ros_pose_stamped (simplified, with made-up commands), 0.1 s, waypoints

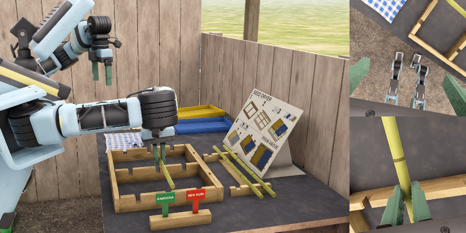R 499 -196 91, 7 -3 -100, -93 36 -7, 13. L 421 98 343, 0 0 -100, 0 -100 0, 110. Base. Camera -145 -1212 600, 55 79 -28, 82 -57 1
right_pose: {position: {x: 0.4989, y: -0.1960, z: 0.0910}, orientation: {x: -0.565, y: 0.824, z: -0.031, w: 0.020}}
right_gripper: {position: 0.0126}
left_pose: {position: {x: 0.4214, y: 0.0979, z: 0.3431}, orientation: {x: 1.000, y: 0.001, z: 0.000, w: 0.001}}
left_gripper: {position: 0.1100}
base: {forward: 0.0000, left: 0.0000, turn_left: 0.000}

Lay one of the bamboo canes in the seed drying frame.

right_pose: {position: {x: 0.4092, y: -0.1523, z: 0.0782}, orientation: {x: -0.565, y: 0.825, z: -0.022, w: 0.014}}
right_gripper: {position: 0.0002}
left_pose: {position: {x: 0.4206, y: 0.0978, z: 0.3435}, orientation: {x: 1.000, y: 0.001, z: 0.000, w: 0.000}}
